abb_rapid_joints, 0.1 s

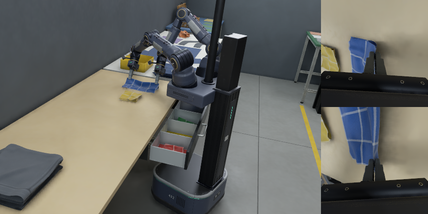R joints -13 58 -5 107 31 27 -38, 387 -1 840, -18 46 -87, 31 -81 -50, 2. L joints -20 87 -5 39 -36 85 55, 583 72 840, -17 47 -87, 30 -81 -50, 2. Torso joints 579. Base. Camera -880 1709 1633, 52 -74 -42, -79 -61 8
T_ROB_R: MoveAbsJ [-12.9,58.3,-4.6,106.8,30.8,27.0,-37.7], vmax, fine, tool0;
T_ROB_R: g_MoveTo 2.2;
T_ROB_L: MoveAbsJ [-20.3,87.3,-5.0,39.4,-35.6,84.7,54.8], vmax, fine, tool0;
T_ROB_L: g_MoveTo 2.3;
Set_torso [579.1];
Set_base [0.0,0.0,0.0];

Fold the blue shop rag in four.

T_ROB_R: MoveAbsJ [-8.0,59.5,-3.0,105.6,30.5,28.4,-41.1], vmax, fine, tool0;
T_ROB_R: g_MoveTo 0.0;
T_ROB_L: MoveAbsJ [-20.9,93.7,-5.6,29.0,-35.7,90.5,52.9], vmax, fine, tool0;
T_ROB_L: g_MoveTo 0.0;
